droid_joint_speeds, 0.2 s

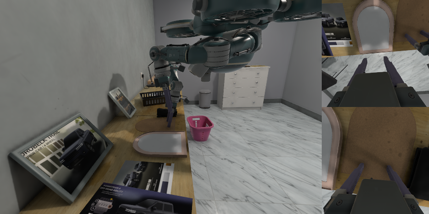R joints 72 13 -119 94 -128 64 -69, 309 -52 16, 23 -5 -97, -19 -98 0, 70. L joints 78 32 -78 86 85 -103 34, 353 161 191, -16 6 -99, -32 -95 -1, 50. Torso joints 574. Camera 522 784 409, -19 -93 -32, -97 22 -5

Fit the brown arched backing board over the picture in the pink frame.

[-0.11, -0.04, 0.02, 0.36, -0.05, 0.17, 0.36, 0.12, 0.00, 0.00, 0.00, 0.00, 0.00, 0.00, 0.00, 0.37, 0.000]
